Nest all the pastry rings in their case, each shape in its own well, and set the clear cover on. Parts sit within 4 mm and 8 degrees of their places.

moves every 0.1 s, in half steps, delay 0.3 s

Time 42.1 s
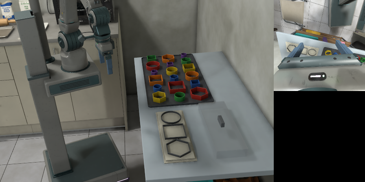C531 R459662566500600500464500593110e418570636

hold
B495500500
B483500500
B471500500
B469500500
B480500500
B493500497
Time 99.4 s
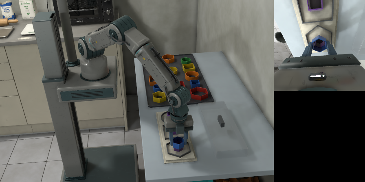C531 R532728509500600500600500504045e481618559

hold
hold
R500500500500500500509
hold
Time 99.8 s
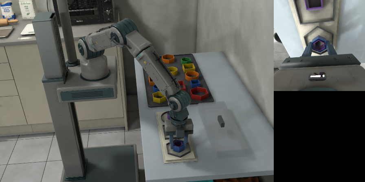C531 R532732509500600499600500504046e482620558

hold
hold
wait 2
R500490500
R501472502
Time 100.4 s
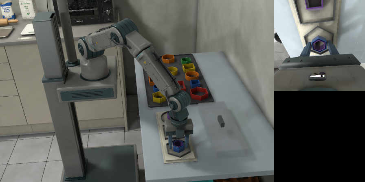C531 R532732509500600500600500504054e482620558

R502456511
R509450528
R516456552500500500505e496456527
R524466578
R529480596
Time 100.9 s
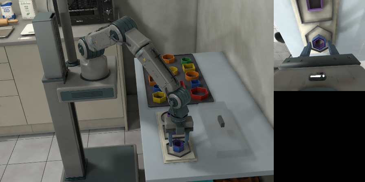C531 R532727510500600499600500504054e481617559

R535490609
R535496612
R533498613
R533500610
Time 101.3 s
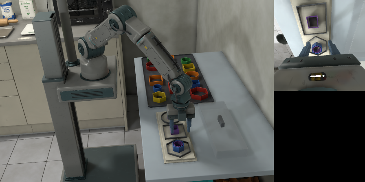C531 R536720524500600499600500504059e482607567

R535500612
R535500612e523482548
R536500613
R535500612
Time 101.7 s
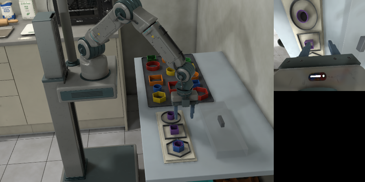C531 R544720549500600499600500504059e489600581

R535500612
R535500612
R535498612
R535500612502498499500
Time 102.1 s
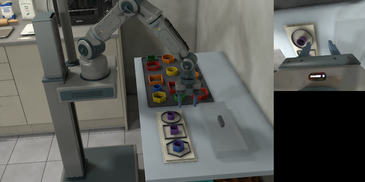C531 R550720569500600499600500504059e492598589

R535500612
R535500612e524504554
R535500612e524508554
R535500612e525510555
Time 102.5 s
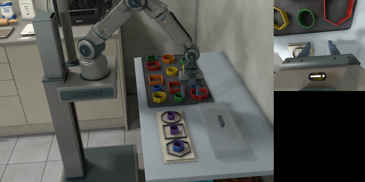C531 R557720592500600500600500504059e498596602

R535502612e526512560
R533504610e526516557
R532512604
R527518583
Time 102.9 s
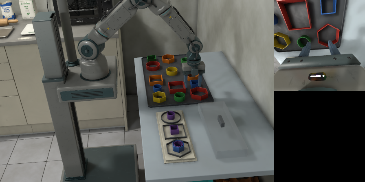C531 R563720615500600500600500504059e503597613

R517524554
R508522526
R503512508500500500500
hold
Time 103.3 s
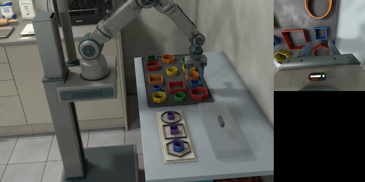C531 R569722636500600500600500505059e508601624

hold
R498520501
R498538501
R498548501
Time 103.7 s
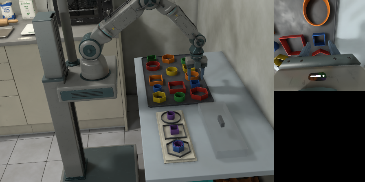C531 R570725639500600500600500504059e510604626

R498538501
R498522501
hold
hold
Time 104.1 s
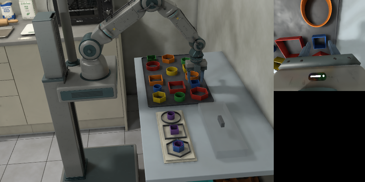C531 R570731640500600500600500505059e512607627

R500498500500500500484
hold
R500500500
hold
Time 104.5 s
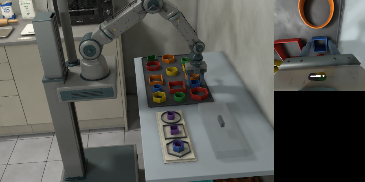C531 R570734640500600500600500505059e514609627

R499500498500500500497
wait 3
R500480500
R500460500
R498442494
R494438485
